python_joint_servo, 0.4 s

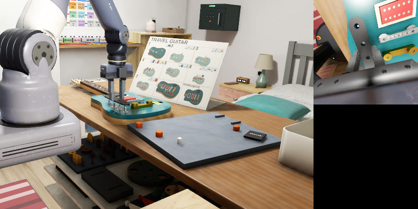R joints -22 35 106 -1 39 -66, 409 128 80, 0 0 -100, 100 -3 0, 31. Torso joints 526. Base. Camera -177 -810 354, 62 74 -26, 78 -63 4
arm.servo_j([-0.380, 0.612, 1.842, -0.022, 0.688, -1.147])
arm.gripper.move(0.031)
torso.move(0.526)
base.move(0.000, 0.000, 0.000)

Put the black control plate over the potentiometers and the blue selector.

arm.servo_j([-0.383, 0.618, 1.844, -0.018, 0.680, -1.153])
arm.gripper.move(0.026)
